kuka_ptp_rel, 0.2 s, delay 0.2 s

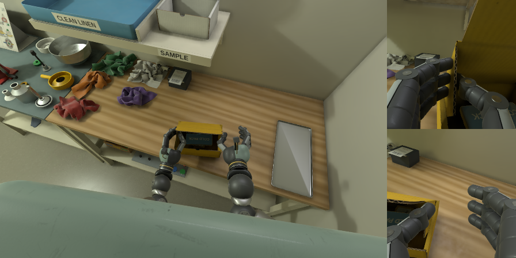R joints -2 28 -65 115 61 -27 81, 484 -96 221, 95 7 -32, 15 -96 25, 44, tips 0 -32 145, 23 30 146, 0 30 147, -23 31 146. L joints -3 20 -59 73 61 21 126, 506 141 141, 99 -10 14, -11 -99 2, 0, tips 0 8 144, 23 -6 145, 0 -7 146, -23 -9 146. Torso joints 927. Base. Head 8 59. Camera 119 9 838, 51 8 -86, 15 -99 0

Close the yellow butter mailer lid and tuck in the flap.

R: PTP_REL {A1 3.21, A2 0.90, A3 -1.09, A4 2.91, A5 -2.32, A6 -4.62, A7 -9.92}
R: GRIP(44.8)
L: PTP_REL {A1 0.00, A2 0.09, A3 -0.03, A4 0.21, A5 -0.02, A6 -0.11, A7 -0.09}
L: GRIP(0.4)
L: SET_index({index_x 0.0, index_y 0.2, index_z -1.2})
